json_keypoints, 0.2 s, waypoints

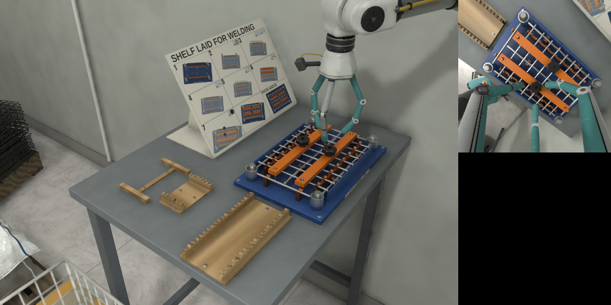R 108 -566 129, 0 0 -100, -70 -71 0, 55, tips 0 -34 200, 30 16 200, -29 19 200. Base. Camera 551 217 640, -20 -81 -55, -97 26 -3
{"arm": {"points": [107.9, -565.6, 248.9, 134.5, -539.3, 128.8, 81.5, -592.8, 129.0], "thumb": [0.0, -34.1, 199.8], "index": [29.9, 15.8, 199.9], "middle": [-28.6, 18.6, 199.5]}, "base": [0.0, 0.0, 0.000]}

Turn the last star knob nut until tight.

{"arm": {"points": [134.8, -561.0, 281.7, 159.6, -525.6, 161.5, 108.5, -596.1, 161.8], "thumb": [0.0, -40.1, 199.7], "index": [34.6, 20.0, 199.8], "middle": [-34.9, 20.8, 199.5]}}
